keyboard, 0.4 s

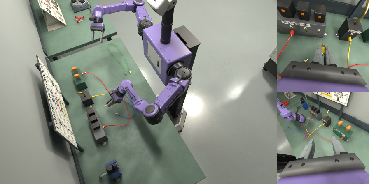R -358 986 1063, -11 59 -80, -99 1 15, 56. L -278 1206 649, -70 67 -26, -35 0 94, 13. Base. Camera 2155, -4 85 52, 100 5 0

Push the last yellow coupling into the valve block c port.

L> a21 f26 s18 q3 x13
